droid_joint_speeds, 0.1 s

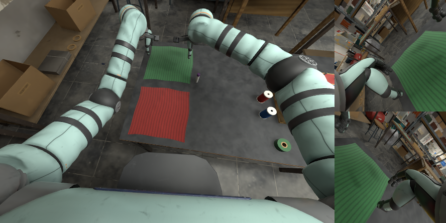R joints 82 31 -62 69 66 -84 86, 682 -74 91, -1 0 -100, 100 -7 -1, 53, tips 13 7 104, 17 72 105, 3 72 105. L joints 63 8 -1 68 34 -96 41, 696 125 92, -2 0 -100, -100 8 2, 53, tips 13 -7 105, 18 -72 105, 3 -72 105. Torso joints 177. Base. Camera 172 4 529, 39 3 -92, 5 -100 -1

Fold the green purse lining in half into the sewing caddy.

[-0.16, -0.01, 0.63, 0.36, -0.16, -0.58, 0.04, 0.35, 0.000, 0.000, 0.000, 0.000, 0.000, 0.000, 0.000, 0.000, 0.000, 0.06, -0.21, 0.36, 0.38, -0.13, -0.42, -0.07, 0.34, 0.000, 0.000, 0.000, 0.000, 0.000, 0.000, 0.000, 0.000, 0.000, -0.091, 0.000, 0.000, 0.00]
